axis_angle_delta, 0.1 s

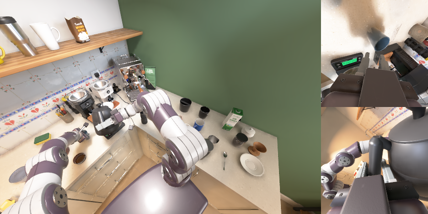R 455 -13 371, 16 97 -16, 73 -22 -64, 41. L 710 119 108, 61 -19 -77, 79 24 57, 30. Base. Head -40 46. Camera 7 -52 852, 53 -45 -72, -64 -77 0

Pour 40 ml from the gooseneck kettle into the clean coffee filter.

right position: -0.5 0.3 -2.3; rotation: -0.20 -0.98 0.06 8.9; gripper: 3.1
left position: 0.0 0.0 0.0
